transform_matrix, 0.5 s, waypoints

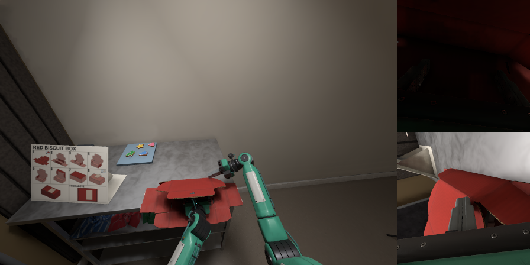R 635 -127 957, 5 87 -49, 2 -49 -87, 0. L 577 -43 881, 91 -3 -41, -1 -100 3, 108. Base. Camera 144 -11 1543, 85 -9 -52, -11 -99 0
right matrix: 0.998 0.020 0.055 0.635 -0.038 -0.487 0.873 -0.127 0.044 -0.873 -0.485 0.957; gripper: 0.000
left matrix: 0.409 -0.013 0.912 0.577 0.025 -0.999 -0.026 -0.043 0.912 0.033 -0.409 0.881; gripper: 0.108
base: 0.000 0.000 0.000

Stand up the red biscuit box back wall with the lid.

right matrix: 0.998 0.016 0.054 0.636 -0.039 -0.491 0.870 -0.127 0.041 -0.871 -0.490 0.954; gripper: 0.005
left matrix: 0.463 -0.039 0.886 0.570 -0.017 -0.999 -0.035 -0.037 0.886 0.001 -0.463 0.878
